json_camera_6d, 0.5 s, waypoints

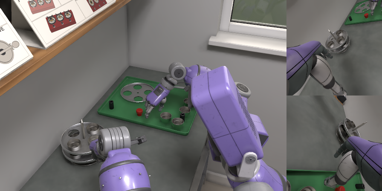R 47 78 1398, -15 70 70, -77 37 -53, 42, tips 15 7 125, 15 86 126, 6 43 74, -10 40 66. L -113 219 964, 0 82 57, 50 49 -71, 66, tips 15 8 124, 15 -102 125, 6 -44 74, -10 -40 66. Base. Camera 952, 0 -82 -57
{"right": {"position": [0.047, 0.078, 1.398], "rotation": [0.624, 0.615, -0.482, -0.767, 0.365, -0.527], "gripper": 0.042, "thumb": [0.015, 0.007, 0.125], "index": [0.015, 0.086, 0.126], "middle": [0.006, 0.043, 0.074], "ring": [-0.010, 0.040, 0.066]}, "left": {"position": [-0.113, 0.219, 0.964], "rotation": [0.863, -0.287, 0.415, 0.505, 0.491, -0.710], "gripper": 0.066, "thumb": [0.015, 0.008, 0.124], "index": [0.015, -0.102, 0.125], "middle": [0.006, -0.044, 0.074], "ring": [-0.010, -0.040, 0.066]}, "base": [0.000, 0.000, 0.000]}

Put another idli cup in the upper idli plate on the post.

{"right": {"position": [0.109, 0.067, 1.447], "rotation": [0.622, 0.630, -0.465, -0.767, 0.369, -0.525], "gripper": 0.042, "thumb": [0.015, 0.007, 0.125], "index": [0.015, 0.086, 0.126], "middle": [0.006, 0.043, 0.074], "ring": [-0.010, 0.040, 0.066]}, "left": {"position": [-0.112, 0.219, 0.964], "rotation": [0.863, -0.288, 0.415, 0.505, 0.490, -0.710], "gripper": 0.066, "thumb": [0.015, 0.008, 0.124], "index": [0.016, -0.102, 0.125], "middle": [0.006, -0.044, 0.074], "ring": [-0.010, -0.040, 0.066]}, "base": [0.000, 0.000, 0.000]}
